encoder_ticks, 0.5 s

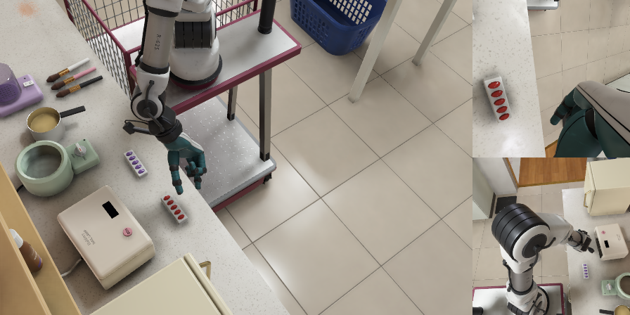R joints 31 15 -19 140 -103 -39 -66, 636 -347 124, 78 -32 -54, -12 76 -63, 38, tips 15 10 125, 15 83 125, 6 44 75, -10 40 67. Camera 1115 -627 1121, -41 36 -84, 58 81 6
2403,2223,1829,3642,875,1599,1300,38,15,10,125,15,83,125,6,44,75,-10,40,67

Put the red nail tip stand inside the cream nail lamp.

2532,2352,1794,3579,783,1338,1368,38,15,10,124,15,83,125,6,44,75,-10,40,67
